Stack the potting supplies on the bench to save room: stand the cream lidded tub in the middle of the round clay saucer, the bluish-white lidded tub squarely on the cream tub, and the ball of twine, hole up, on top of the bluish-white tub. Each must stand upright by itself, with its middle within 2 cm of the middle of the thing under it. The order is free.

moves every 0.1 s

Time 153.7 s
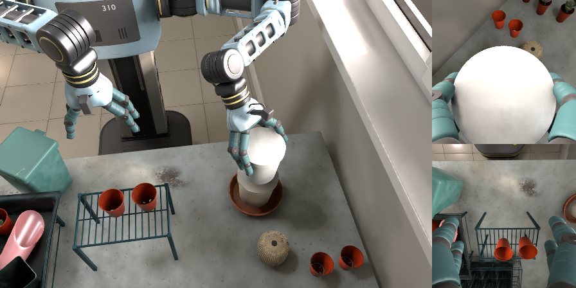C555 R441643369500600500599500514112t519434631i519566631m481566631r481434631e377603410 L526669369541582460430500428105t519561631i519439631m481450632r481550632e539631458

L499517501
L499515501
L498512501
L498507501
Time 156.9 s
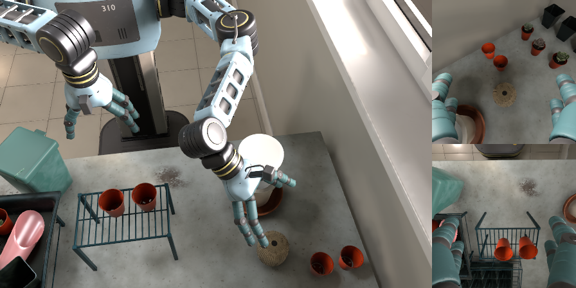C555 R440643369500600500599500514112t519434631i519566631m481566631r481434631e377603410 L529669330565570470457501410112t519573627i519427627m481428628r481572628e511629423

L493563496493487487500
L494553501495491490500
L496534503
L497518503498498497500
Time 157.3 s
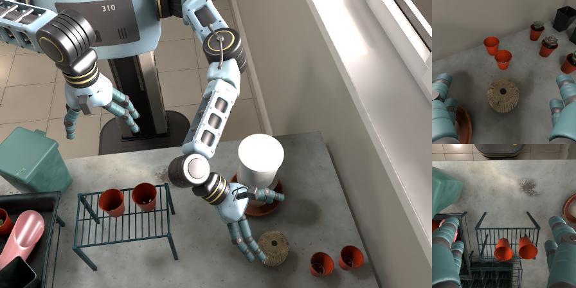C555 R441643369500600500599500514112t519434631i519566631m481566631r481434631e377603410 L528685330574561473466500406112t519573627i519427627m481428628r481572628e504638419

hold
hold
hold
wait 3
L500498502
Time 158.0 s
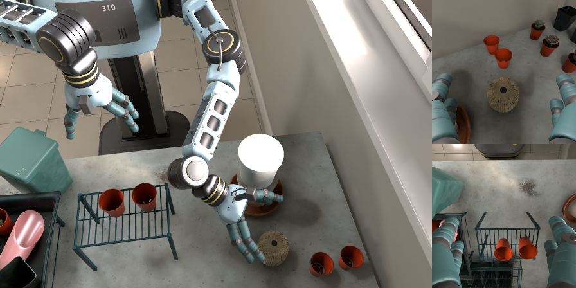C555 R441643369500600500599500514112t519434631i519566631m481566631r481434631e377603410 L527686330575561473466500406112t519573627i519427627m481428628r481572628e504639419

hold
hold
hold
L502510501t500495503i500506503m500507503r500494503
L505523500t500489504i500512504m500513504r500488504
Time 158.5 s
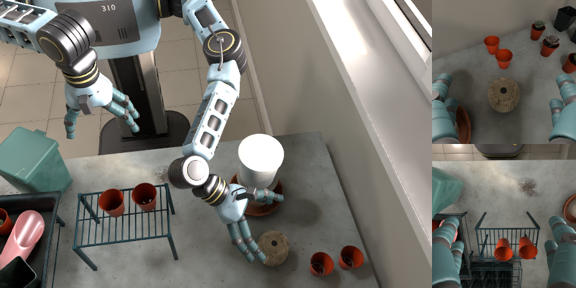C555 R441643369500600500599500514112t519434631i519566631m481566631r481434631e377603410 L528686330575561473466500406112t519572627i519428628m481428628r481572628e504639419

L508540499t500489503m500513503r500488503
L510551497t500490502i500509502m500508502r500490502
L510552497t500493501i500507501m500506501
L509547498t500497501i500504501r500497501
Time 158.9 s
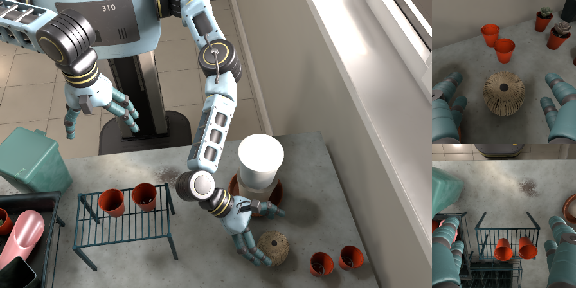C555 R441643369500600500599500514112t519434631i519566631m481566631r481434631e377603410 L531700329575561474467500406104t519560631i519440631m481440631r481560631e501647417

L507537499t500493501i500511502m500512502r500489502
L504528500t500497501i500504501m500503501r500496501
L502517501t500491501i500513502m500512502r500487502
L501508501t500502499i500497498m500496498r500503498
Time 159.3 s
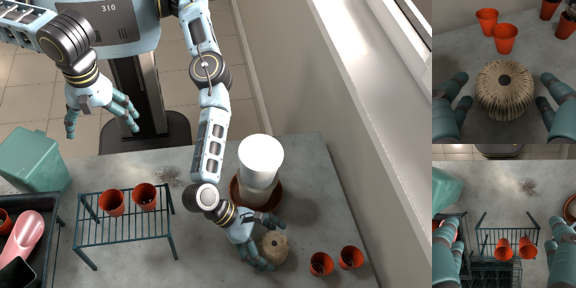C555 R441643369500600500599500514112t519434631i519566631m481566631r481434631e377603410 L533710329575561474467500406092t519555632i519446632m481447633r481553633e495654416

Li500496498r500504498
Li500493498m500493498r500507498
hold
hold
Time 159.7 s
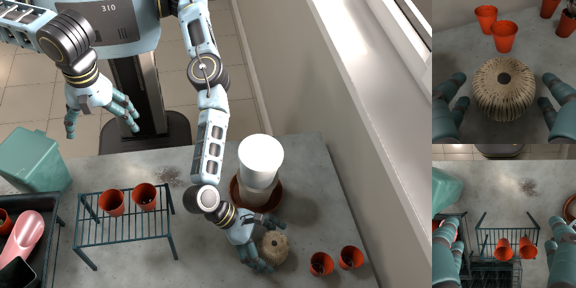C555 R440643369500600500599500514112t519434631i519566631m481566631r481434631e377603410 L533712328575561473466500406097t519557631i519444631m481444631r481556631e494654416

Lt500494500i500506500m500506500r500494500
Lt500488500i500512500m500512500r500488500
Lt500488500i500512500r500488500
Lt500488500i500512500m500511500r500488500
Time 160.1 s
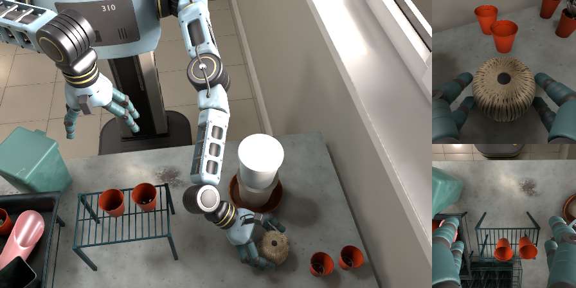C555 R440643369500600500599500514112t519434631i519566631m481566631r481434631e377603410 L533712328575561473466500406076t519546631i519453631m481453631r481546631e494654416

Lt500489500i500512500m500511500r500488500
Lt500497500i500504500m500504500r500496500
Lt500494500i500509500m500509500r500491500
Lt500491499i500515499m500514499r500486499
Lt500488499i500518498m500517498r500484498
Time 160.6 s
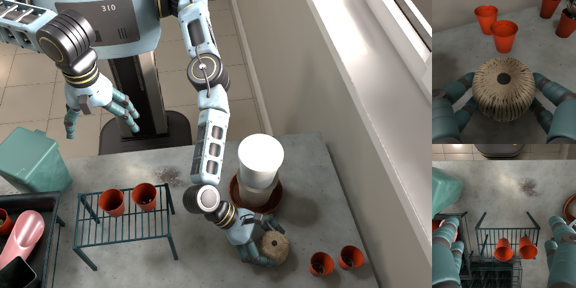C555 R441643369500600500599500514112t519434631i519566631m481566631r481434631e377603410 L533712328575561473466500406064t519540631i519460631m481460631r481539631e494654416

hold
hold
L499487502
L499473502
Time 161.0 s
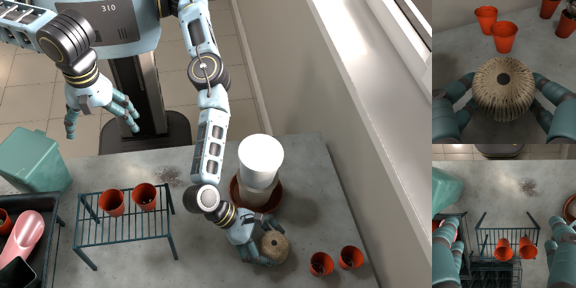C555 R441643369500600500599500514112t519434631i519566631m481566631r481434631e377603410 L533710328575561473466500406063t519539631i519460631m481460631r481539631e495654416

L498453502
L496439503
L493428504500499500500
L490423505
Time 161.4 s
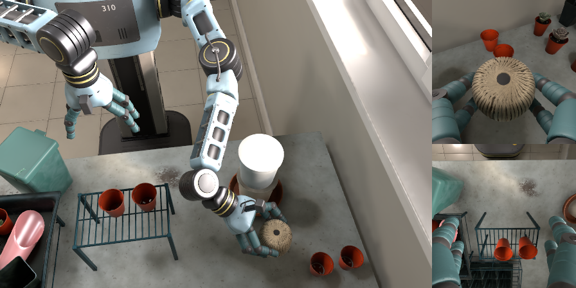C555 R441643369500600500599500514112t519434631i519566631m481566631r481434631e377603410 L532692328575561473467500406063t519539631i519460631m481460631r481539631e502645418

L487422506
L485422509
L482423515500501499500
L480426522500503499500
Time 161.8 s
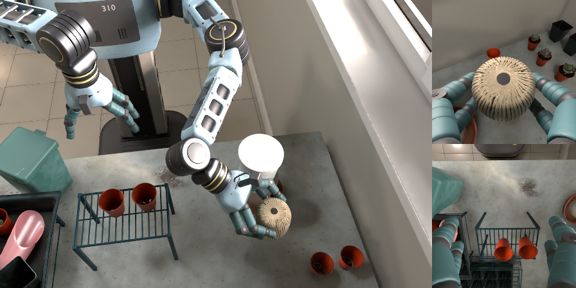C555 R441643369500600501599500514112t519434631i519566631m481566631r481434631e377603410 L528669331575561473466500406063t519539631i519460631m481460631r481539631e505633420

L481432535500507499500
L483440546500511500500
L489454560501516500500
L495468569501520500500
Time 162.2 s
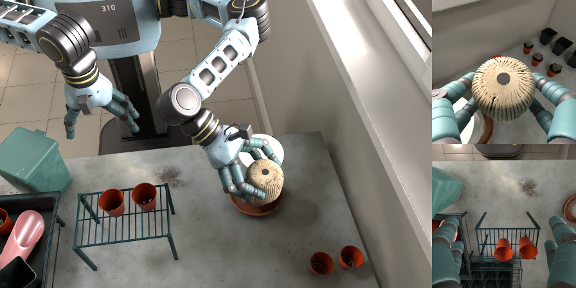C555 R440643369500600501599500514112t519434631i519566631m481566631r481434631e377603410 L522651344571561463454499411063t519539631i519460631m481460631r481539631e517622430

L502484574501523500500
L506496573501523500500e556510572
L508507561501520500500e544516565
L507512546501515500500e530517551
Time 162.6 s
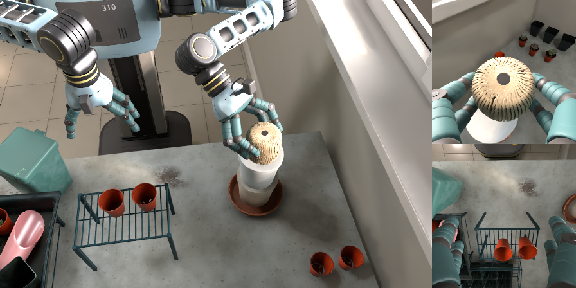C555 R441643369500600500599500514112t519434631i519566631m481566631r481434631e377603410 L524650365560560448435499424063t519539631i519460631m481460631r481539631e535624452

L504511528501509500500e517512532
L501507515
hold
hold
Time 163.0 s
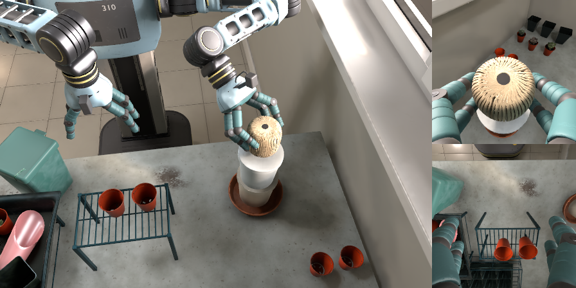C555 R440643369500600501599500514112t519434631i519566631m481566631r481434631e377603410 L524652370557561445430500428063t519539631i519460631m481460631r481539631e540627460

hold
hold
L499506501
L498513501
L498517502
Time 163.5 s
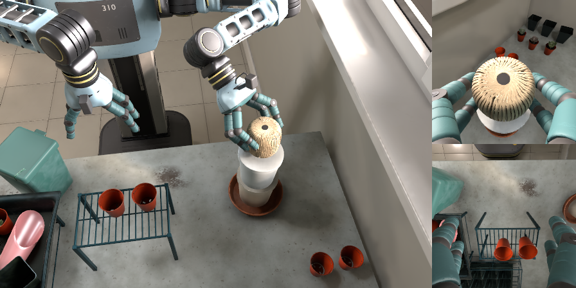C555 R441643369500600500599500514112t519434631i519566631m481566631r481434631e377603410 L524654370557561445430500428063t519539631i519460631m481460631r481539631e540627460

L498516502
hold
hold
L499501501
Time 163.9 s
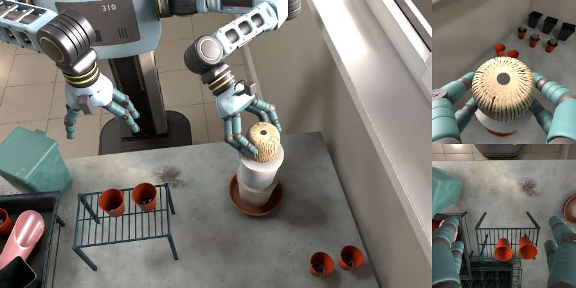C555 R441643369500600500599500514112t519434631i519566631m481566631r481434631e377603410 L524658370557561445430500428063t519539631i519460631m481460631r481539631e540629460

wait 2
Lt500495500i500508500m500507500r500493500
L499499501t499500500i500499500m500499500r500500501
L499498501t500502500i500498500m500498500r500502500
Lt500504500i500496500m500496500r500504500
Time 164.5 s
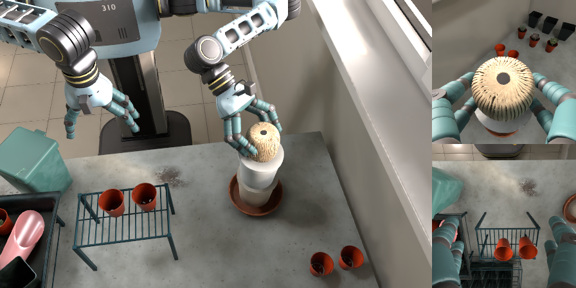C555 R441643369500600500599500514112t519434631i519566631m481566631r481434631e377603410 L524658370557561445430500428067t519541631i519458631m481459631r481540632e540629460

L499498500t500511500i500490500m500490500r500511500
L499497501t500518500i500483500m500483500r500518500
Lt500514500i500487500m500486500r500514500
L498496502m500492499r500509499
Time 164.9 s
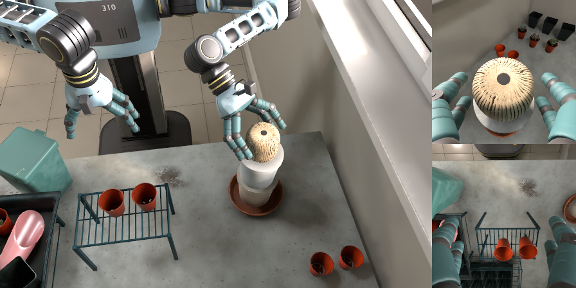C555 R441643369500600500599500514112t519434631i519566631m481566631r481434631e377603410 L524658370557561445430500428095t519556631i519445632m481446632r481554632e540629460

L493493507t500501499
L486488514t500499500
L477479523
L470470531
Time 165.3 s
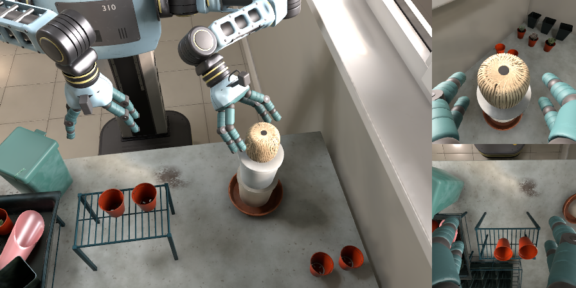C555 R441643369500600500599500514112t519434631i519566631m481566631r481434631e377603410 L520654374557561445430500428097t519557631i519443631m481443631r481557631e540628461

L465462536
L463460538t500501500
L466464534e492478495
L472471528
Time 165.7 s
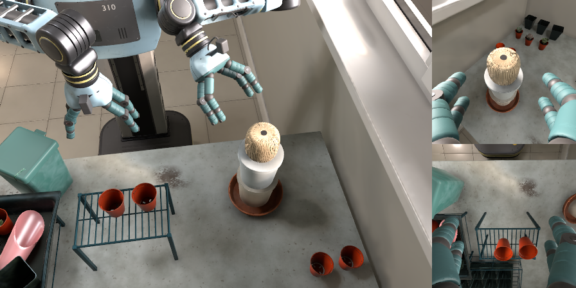C555 R440643369500600500599500514112t519434631i519566631m481566631r481434631e377603410 L509642385557561444430499428098t519557631i519443631m481443631r481557631e538623460

L482481519
L490489511
hold
hold
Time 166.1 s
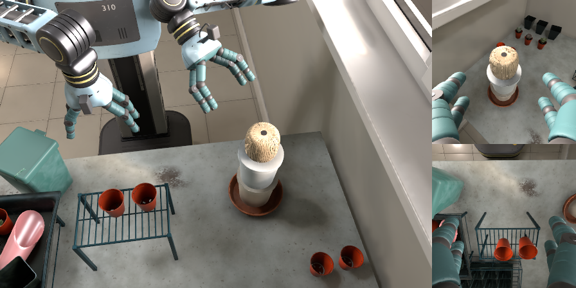C555 R441643369500600500599500514112t519434631i519566631m481566631r481434631e377603410 L506639388557561445430500428098t519557631i519443631m481443631r481557631e537619459

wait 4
L498500500
hold
hold
hold
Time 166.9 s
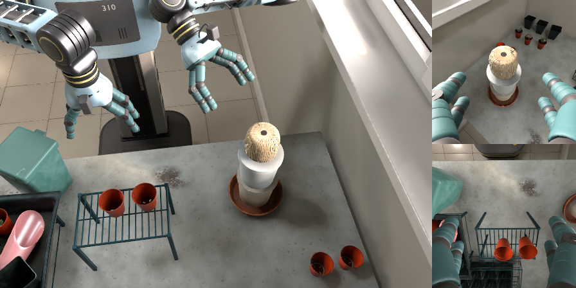C555 R441643369500600500599500514112t519434631i519566631m481566631r481434631e377603410 L506639388557561445430500428098t519557631i519443631m481443631r481557631e537619459

hold
hold
hold
hold
